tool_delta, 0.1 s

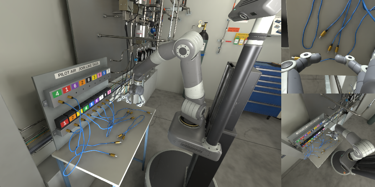R -23 527 854, -13 99 -5, -96 -11 25, 35, tips 0 -30 158, 30 124 157, 0 28 160, -30 125 157. Camera 1353, 3 45 89, 100 -6 0

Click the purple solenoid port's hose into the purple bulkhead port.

R506514528496482509500t500500500i500500500m500500500r500500500
